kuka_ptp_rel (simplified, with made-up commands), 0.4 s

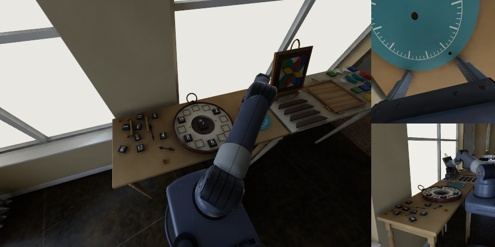R joints 48 80 27 0 73 -48, 510 -491 12, 0 0 -100, -1 100 0, 100. Torso joints 516. Base. Camera 10 130 734, 56 -18 -81, -30 -95 0

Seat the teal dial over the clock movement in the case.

PTP_REL {A1 2.70, A2 -5.19, A3 11.10, A4 0.01, A5 -5.89, A6 -2.75}
